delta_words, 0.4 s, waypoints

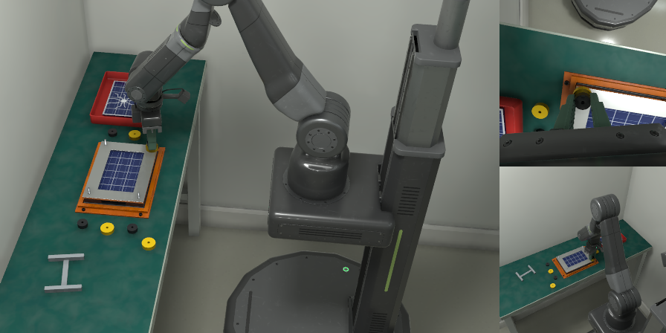R -201 1320 1523, 0 100 0, 18 0 -98, 22. Base. Camera 1376, 3 68 74, 100 -4 0

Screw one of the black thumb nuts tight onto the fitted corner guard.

R right 0 cw 1 open 24 B500500500
